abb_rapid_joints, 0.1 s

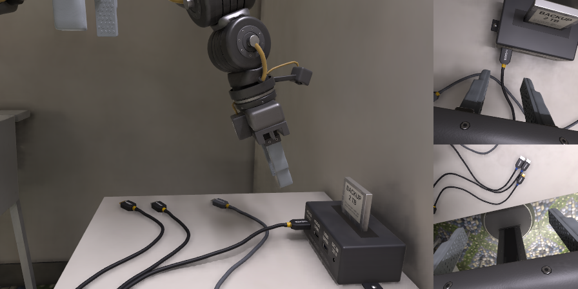R joints 141 10 -117 107 -58 43 -172, 450 -82 335, 0 0 -100, 0 -100 0, 110. L joints 104 7 -119 74 -59 2 -21, 681 99 122, 35 -1 -94, -1 -100 1, 42. Torso joints 698. Camera 531 -411 310, 9 96 -26, 100 -9 1
T_ROB_R: MoveAbsJ [141.0,10.0,-116.8,107.3,-58.4,43.0,-172.5], vmax, fine, tool0;
T_ROB_R: g_MoveTo 110.0;
T_ROB_L: MoveAbsJ [104.2,6.5,-119.1,73.9,-59.1,2.0,-20.9], vmax, fine, tool0;
T_ROB_L: g_MoveTo 42.0;
Set_torso [698.0];

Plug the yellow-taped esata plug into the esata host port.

Stop;
